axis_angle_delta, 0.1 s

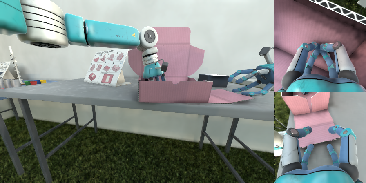R 601 -319 48, 11 85 -51, 65 -45 -61, 58, tips 0 -36 123, 35 0 123, 0 35 123, -35 0 123. L 554 -4 12, 4 -26 -96, -95 29 -11, 1, tips 0 7 118, 6 0 120, 0 -7 120, -5 0 119. Base. Head 10 14. Camera 170 17 118, 95 17 -25, 18 -98 0

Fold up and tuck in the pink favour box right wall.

right position: 0.2 0.2 -0.9; rotation: 0.96 0.00 0.28 0.4; gripper: 5.8; thumb: 0.0 0.0 0.0; index: 0.0 0.0 0.0; middle: 0.0 0.0 0.0; ring: -0.1 0.0 0.0
left position: 0.0 0.1 -1.4; rotation: 0.43 0.86 0.26 0.6; gripper: 0.0; thumb: 0.0 -0.2 0.0; index: -0.8 0.0 -0.5; middle: 0.0 1.0 -0.5; ring: 0.7 0.0 -0.4
base: 0.0 0.0 0.0
